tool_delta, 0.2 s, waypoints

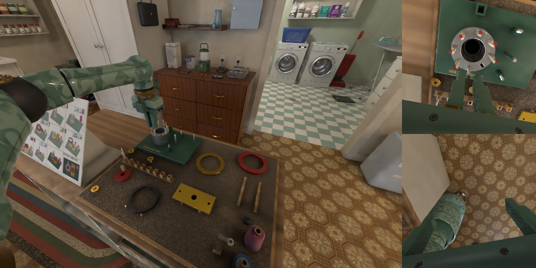R 447 237 24, 0 100 -1, 91 0 -41, 110. L -196 340 510, 0 100 0, 90 0 -43, 14. Base. Camera 470, 0 60 80, 100 0 0

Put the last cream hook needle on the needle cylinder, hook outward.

R500501500500501500500 L485493490500500500500 B500500500
